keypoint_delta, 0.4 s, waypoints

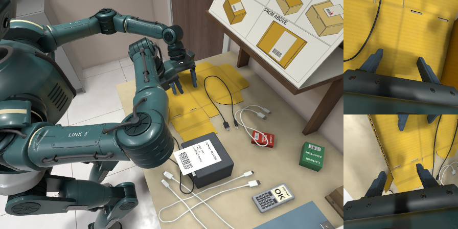R -45 533 547, 29 95 12, 88 -31 36, 70. L 6 606 667, 16 90 -40, -93 0 -38, 80. Base. Camera 624, -6 75 66, 100 8 0

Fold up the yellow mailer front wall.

R457500441463487484429534470 L475490494496501500505501504 B500500500
